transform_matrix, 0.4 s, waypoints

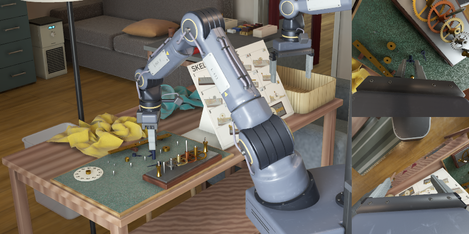R 443 -42 1048, 0 0 -100, 0 100 0, 110. L 498 402 863, 0 0 -100, -94 35 0, 22. Base. Camera -1151 777 1632, 89 -25 -37, -28 -96 -4
right matrix: -1.000 0.000 -0.002 0.443 0.000 1.000 -0.002 -0.042 0.002 -0.002 -1.000 1.048; gripper: 0.110
left matrix: -0.350 -0.937 0.002 0.498 -0.937 0.350 0.002 0.402 -0.003 -0.001 -1.000 0.863; gripper: 0.022
base: 0.000 0.000 0.000

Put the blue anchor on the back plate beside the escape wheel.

right matrix: -1.000 0.000 -0.001 0.443 0.000 1.000 -0.001 -0.042 0.001 -0.001 -1.000 1.048
left matrix: -0.350 -0.937 0.003 0.498 -0.937 0.350 -0.001 0.402 0.000 -0.003 -1.000 0.845
